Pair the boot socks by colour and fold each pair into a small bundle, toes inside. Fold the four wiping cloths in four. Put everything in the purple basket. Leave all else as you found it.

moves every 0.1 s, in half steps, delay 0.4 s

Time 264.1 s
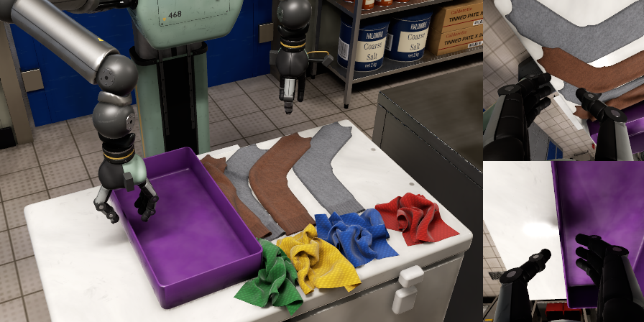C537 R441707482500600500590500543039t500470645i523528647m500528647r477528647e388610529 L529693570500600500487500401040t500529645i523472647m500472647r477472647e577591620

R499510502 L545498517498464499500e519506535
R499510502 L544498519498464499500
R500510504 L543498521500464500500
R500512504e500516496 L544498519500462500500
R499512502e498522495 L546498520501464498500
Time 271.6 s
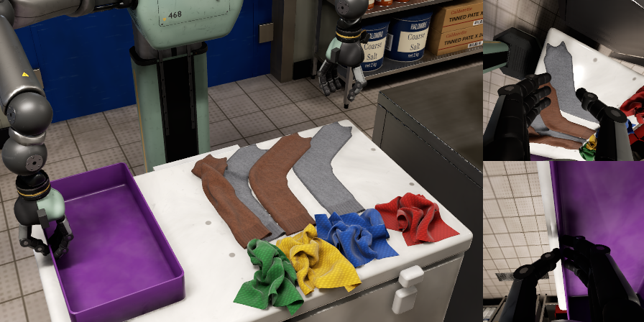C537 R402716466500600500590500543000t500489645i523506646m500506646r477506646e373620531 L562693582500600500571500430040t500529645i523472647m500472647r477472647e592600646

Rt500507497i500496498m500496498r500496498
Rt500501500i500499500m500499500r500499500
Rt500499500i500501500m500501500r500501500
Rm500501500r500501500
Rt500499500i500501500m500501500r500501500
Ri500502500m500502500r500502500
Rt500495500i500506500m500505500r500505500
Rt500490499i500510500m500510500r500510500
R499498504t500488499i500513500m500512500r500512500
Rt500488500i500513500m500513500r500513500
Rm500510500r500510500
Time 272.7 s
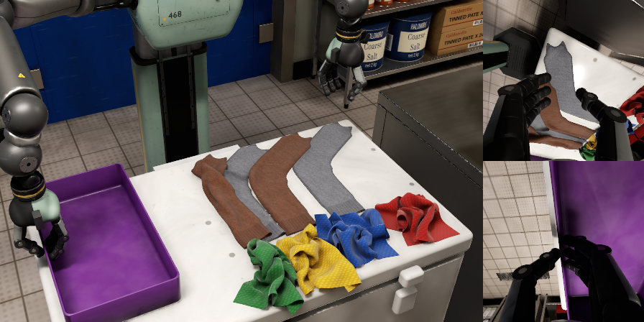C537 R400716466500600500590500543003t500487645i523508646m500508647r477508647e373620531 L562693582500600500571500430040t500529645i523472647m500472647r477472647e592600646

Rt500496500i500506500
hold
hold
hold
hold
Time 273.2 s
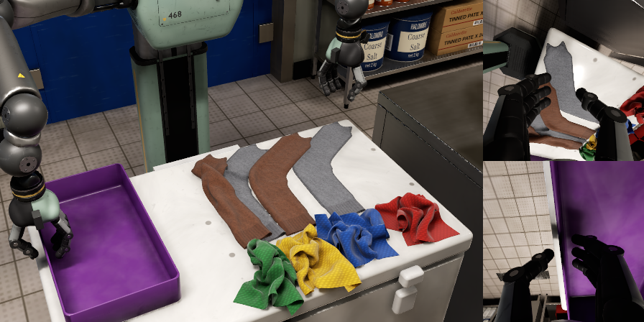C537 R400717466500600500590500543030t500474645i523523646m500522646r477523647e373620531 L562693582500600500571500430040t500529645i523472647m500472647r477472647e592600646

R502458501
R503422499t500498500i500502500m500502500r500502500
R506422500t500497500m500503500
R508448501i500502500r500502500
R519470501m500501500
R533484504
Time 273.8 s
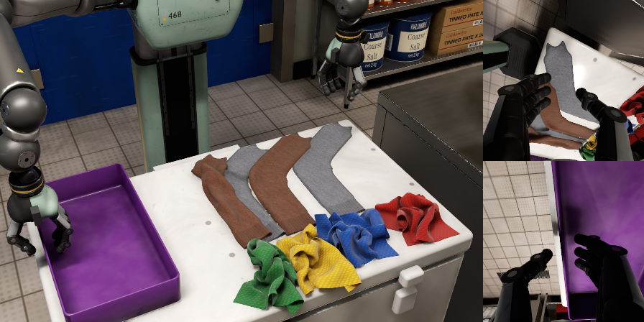C537 R400711465500600500590500543035t500473645i523526646m500525646r477526647e373619532 L562693582500600500571500430040t500529645i523472647m500472647r477472647e592600646

R550492509
R563494514
R575494518
R582494521500502500500
R590494522
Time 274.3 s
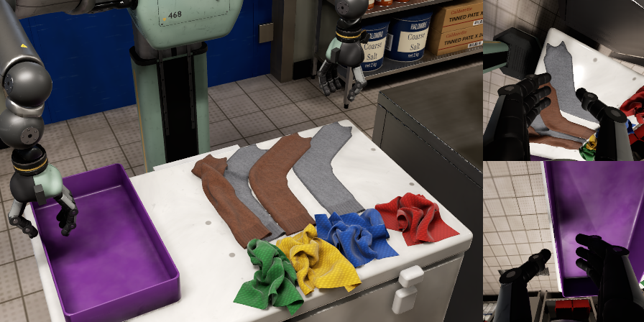C537 R406701465500600500590500543040t500470645i523528647m500528647r477528647e375614532 L562693582500600500571500430040t500529645i523472647m500472647r477472647e592600646

R594496523e560490484
R595496522e563492486
R596494522
R592498523
R585498520e569492492
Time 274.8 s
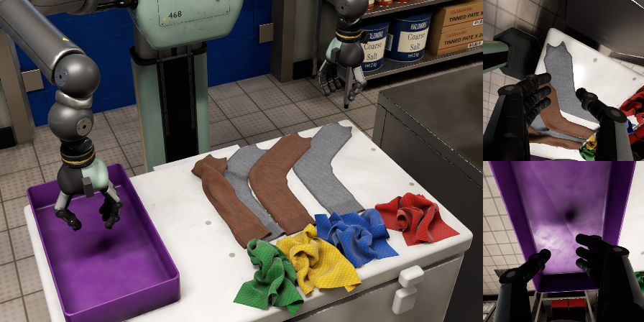C537 R428700470500600500591500542040t500470645i523528647m500528647r477528647e384613529 L562693582500600500571500430040t500529645i523472647m500472647r477472647e592600646

R579500518e572488496
R576502514e572498496
R576510514e571512495
R580516514e574518496
R579522513e575520499
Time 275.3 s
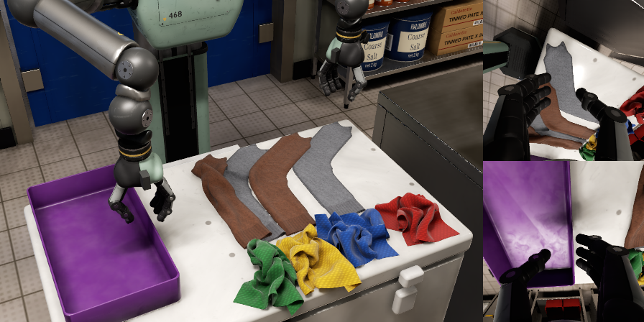C537 R453699475500600500591500542040t500470645i523528647m500528647r477528647e400611527 L562693582500600500571500430040t500529645i523472647m500472647r477472647e592600646

R577526512500500500500
R570530514
R563532516
R552536516
R543542517
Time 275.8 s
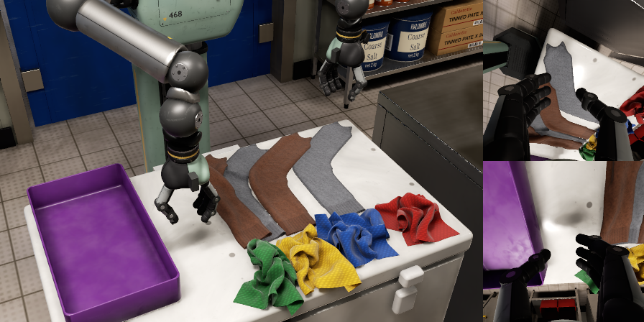C537 R474704478500600500591500542040t500470645i523528647m500528647r477528647e418612526 L562693582500600500571500430040t500529645i523472647m500472647r477472647e592600646

R532554517
R524562516
R512542509
R501514503
hold
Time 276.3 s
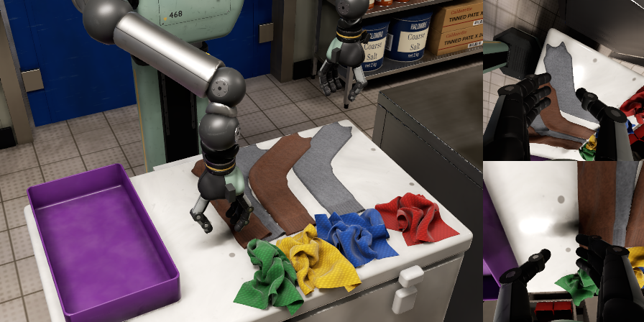C537 R490714482499600500591500542040t500470645i523528647m500528647r477528647e433620528 L562693582499600500571500430040t500529645i523472647m500472647r477472647e592600646

hold
R497498503
hold
R497502501
R497504501
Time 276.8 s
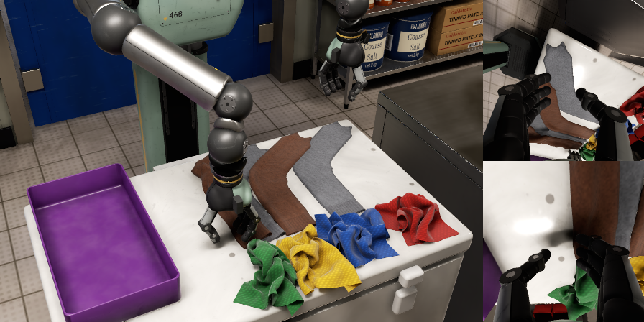C537 R492722483500600500591500542040t500470645i523528647m500528647r477528647e437626528 L562693582499600500571500430040t500529645i523472647m500472647r477472647e592600646

R497506503
R497506503
R497506503
R497506501
R497506501
R497504501
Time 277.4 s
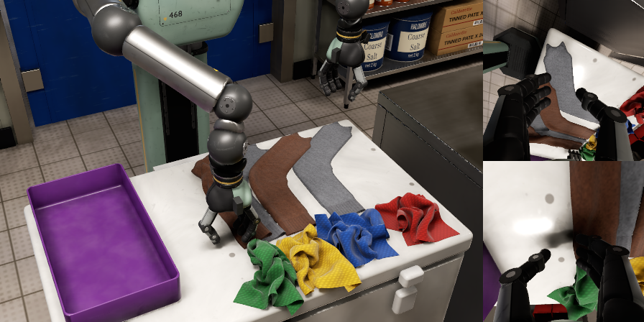C537 R492723483500600500591500542040t500470645i523528647m500528647r477528647e437626528 L562693582499600500571500430040t500529645i523472647m500472647r477472647e592600646

R497504503
R497504503
R497506501
R497506501
R497506503
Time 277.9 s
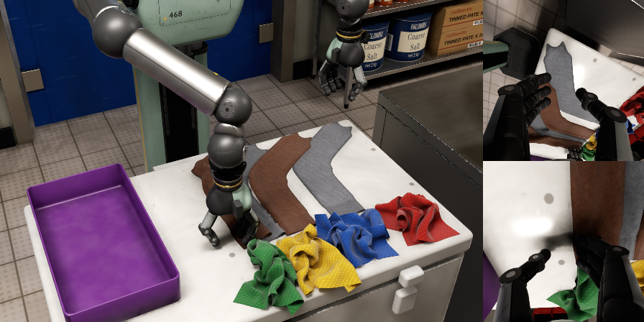C537 R492725483500600500591500542040t500470645i523528647m500528647r477528647e437628528 L562693582499600500571500430040t500529645i523472647m500472647r477472647e592600646

R497498501
hold
Rr500501500
hold
hold
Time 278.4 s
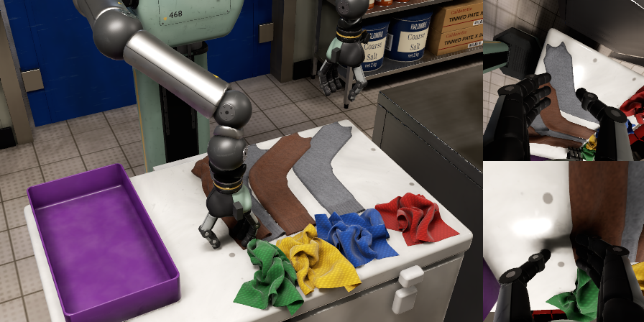C537 R492726483500600500591500542040t500470645i523528646m500528646r477527646e437629528 L562693582499600500571500430040t500529645i523472647m500472647r477472647e592600646

hold
R495500502
R491500501
R485500499
R481500495
R481500495
R481500495
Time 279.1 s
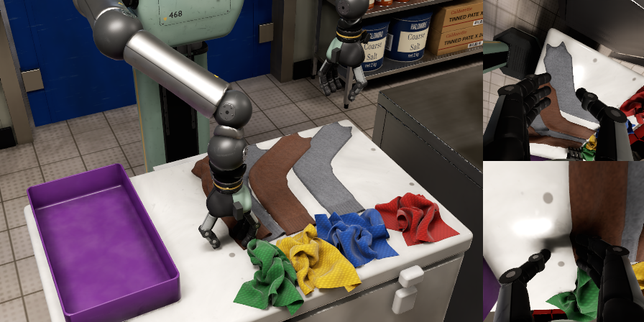C537 R492726483500600500591500542040t500470645i523528646m500528646r477528646e437629528 L562693582499600500571500430040t500529645i523472647m500472647r477472647e592600646

R482500497
R482500497m500501500
R482500497
R482500495r500500501
R482500495
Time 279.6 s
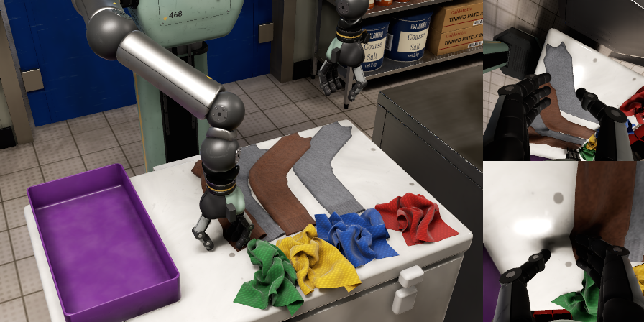C537 R489726482500600500591500542040t500470645i523528646m500528646r477528646e434628527 L562693582499600500571500430040t500529645i523472647m500472647r477472647e592600646

R482500495r500499501
R480500497
R480500497
R482500495m500499500r500499500
R482500495
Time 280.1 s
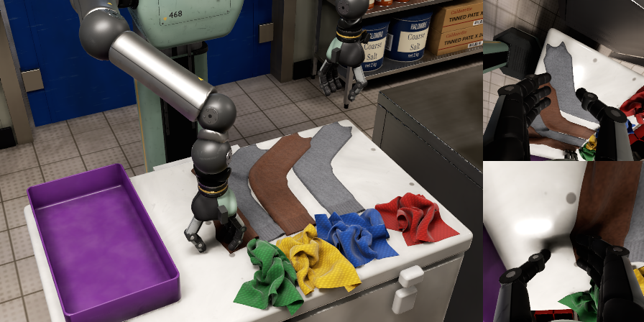C537 R485726480500600500591500542041t500470645i523528646m500529646r477529647e431628526 L562693582499600500571500430040t500529645i523472647m500472647r477472647e592600646

R482500495
R482500497
R482500497
Rr500499499
R494500500
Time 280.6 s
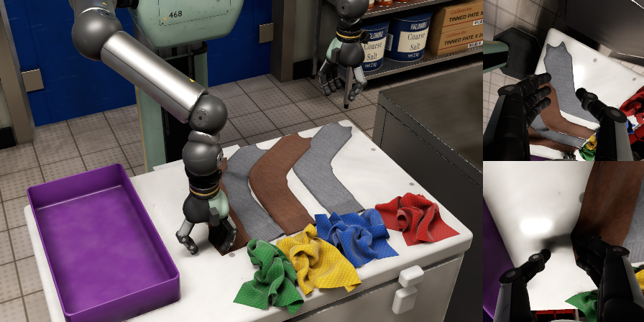C537 R480726478500600500591500542040t500470645i523528646m500528646r477528647e427627525 L562693582499600500571500430040t500529645i523472647m500472647r477472647e592600646

Rr500500499
hold
Rr500501500
hold
L492500499t500498500i500502500m500502500r500502500
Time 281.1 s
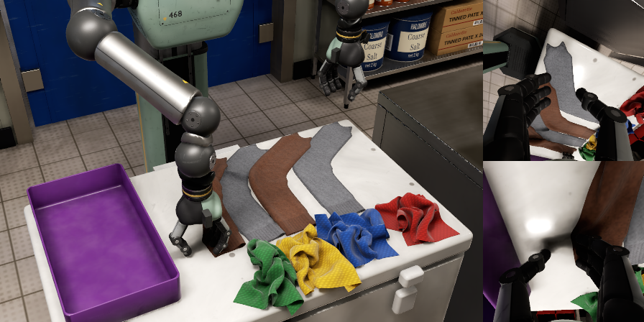C537 R477726477500600500591500542040t500470645i523528646m500528646r477527646e425627524 L562693582499600500571500430040t500529645i523472647m500472647r477472647e592600646

R499494502r500501501 L461504489500494500500t500497500
R499488502 L431510480500488500500t500499500
R499484502 L413514475501486498500t500496499i500502499m500502499r500502499
R497484501 L411514474498488499500t500501500i500501500m500501500r500501500e467488423
R499486502 L413516475498488499500t500501500e463490424
R502488505 L417516477500486500500t500501500i500499500m500499500r500499500e461498423
R502490505 L419516475500486500500e459506422
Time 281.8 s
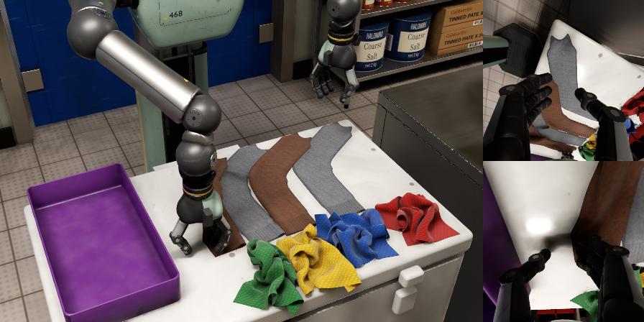C537 R478725478500600500591500542040t500470645i523528646m500528646r477528647e425626524 L553695579500600500575500434036t500528645i523474647m500474647r477474647e589598636

R503492503 L419516475499486502500e457504428
R504496506 L419518475499488502500
R507498509 L419518475498488499500
R513498509 L418518475498488499500
R519498512 L414516473499490502500
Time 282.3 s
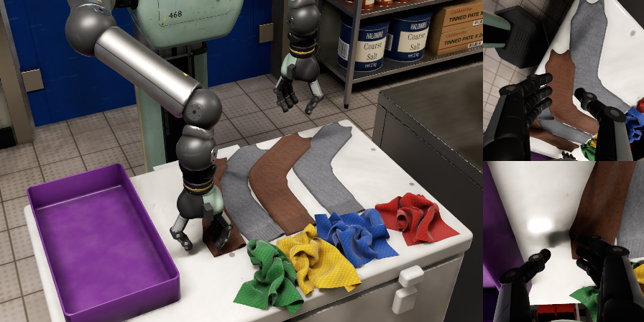C537 R478722478500600500591500542040t500470645i523528646m500528646r477528647e425625525 L532699573501600500582500443036t500528645i523474646m500474646r477474646e580597619

R520498514 L416516474499490502500e436514439
R522498515 L416518474500490500500e431514441
R524498516 L416520474498490499500e429518445
R522498515 L423520477497490501500e438522455
R520498514 L433520480499490502500
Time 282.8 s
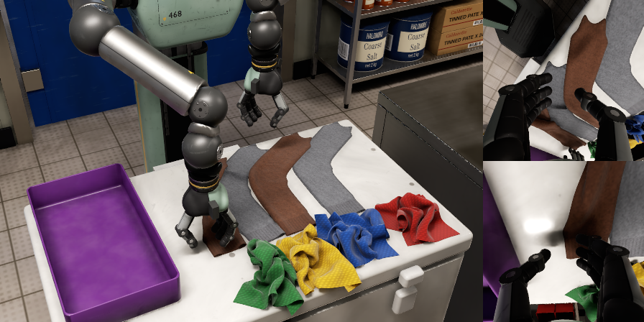C537 R481722479500600500591500542040t500470645i523528646m500528646r477528647e428625525 L510704565500600500588500452036t500528645i523474646m500474646r477474646e566600600

R519498512 L443520482499490502500
R517500511 L452522486500488500500
R510500508 L464524488498490499500
R504500506 L473524492497494501500
R500500504 L481524493
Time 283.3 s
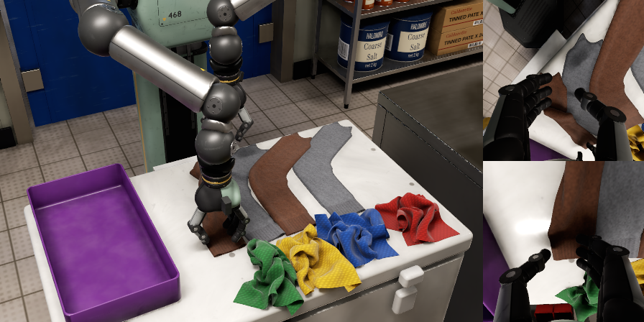C537 R487722482500600500591500542040t500470645i523528646m500528646r477528647e432625526 L489710558500600500592500461036t500528645i523474646m500474646r477474646e547604587

R499504502 L489526496
R499506502 L490530498500500500500
R499508504 L494530498
R497508503 L496530500
L497518501
